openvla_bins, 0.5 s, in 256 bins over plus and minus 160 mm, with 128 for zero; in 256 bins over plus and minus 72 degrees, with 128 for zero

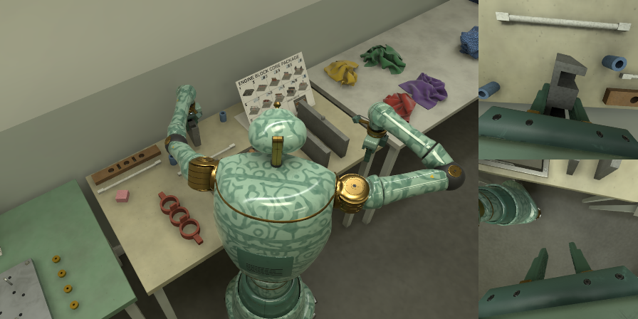R 500 -19 1458, 6 65 75, 54 -66 52, 42. L -232 -161 1861, 3 65 76, -90 35 -25, 34. Base. Camera 2221, -4 -65 -76

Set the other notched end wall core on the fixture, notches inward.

128 128 128 128 128 128 97 198 109 69 128 126 126 51 128 128 128
